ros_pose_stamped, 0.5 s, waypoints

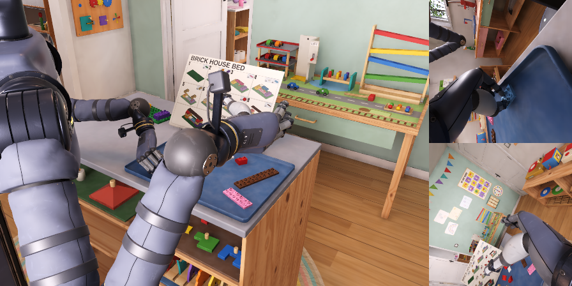R 442 -242 1174, 40 92 3, 90 -39 -19, 96, tips 15 -12 123, 21 106 124, 4 106 125, -13 107 122, -28 104 102. L 361 148 805, 50 -41 -77, 63 77 0, 1, tips 15 -35 124, 16 -58 125, 6 -44 74, -10 -40 66, -21 -39 59. Base. Camera 123 -782 1421, 36 80 -47, 92 -40 2
right_pose: {position: {x: 0.4423, y: -0.2424, z: 1.1740}, orientation: {x: -0.617, y: -0.325, z: -0.559, w: 0.448}}
right_gripper: {position: 0.0960}
right_thumb: {thumb_x: 0.0150, thumb_y: -0.0120, thumb_z: 0.1231}
right_index: {index_x: 0.0211, index_y: 0.1056, index_z: 0.1242}
right_middle: {middle_x: 0.0040, middle_y: 0.1063, middle_z: 0.1253}
right_ring: {ring_x: -0.0125, ring_y: 0.1067, ring_z: 0.1216}
right_little: {little_x: -0.0281, little_y: 0.1044, little_z: 0.1022}
left_pose: {position: {x: 0.3605, y: 0.1481, z: 0.8048}, orientation: {x: 0.317, y: 0.884, z: -0.114, w: 0.323}}
left_gripper: {position: 0.0012}
left_thumb: {thumb_x: 0.0147, thumb_y: -0.0348, thumb_z: 0.1242}
left_index: {index_x: 0.0159, index_y: -0.0582, index_z: 0.1253}
left_middle: {middle_x: 0.0063, middle_y: -0.0438, middle_z: 0.0742}
left_ring: {ring_x: -0.0099, ring_y: -0.0400, ring_z: 0.0658}
left_little: {little_x: -0.0214, little_y: -0.0391, little_z: 0.0594}
base: {forward: 0.0000, left: 0.0000, turn_left: 0.000}

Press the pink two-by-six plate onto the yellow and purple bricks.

right_pose: {position: {x: 0.4429, y: -0.2423, z: 1.1737}, orientation: {x: -0.617, y: -0.325, z: -0.559, w: 0.449}}
left_pose: {position: {x: 0.3970, y: 0.1540, z: 0.8045}, orientation: {x: 0.316, y: 0.885, z: -0.114, w: 0.322}}
left_gripper: {position: 0.0009}
left_thumb: {thumb_x: 0.0145, thumb_y: -0.0355, thumb_z: 0.1248}
left_index: {index_x: 0.0157, index_y: -0.0582, index_z: 0.1255}
left_middle: {middle_x: 0.0063, middle_y: -0.0437, middle_z: 0.0742}
left_ring: {ring_x: -0.0100, ring_y: -0.0400, ring_z: 0.0657}
left_little: {little_x: -0.0212, little_y: -0.0392, little_z: 0.0594}
base: {forward: 0.0000, left: 0.0001, turn_left: 0.000}
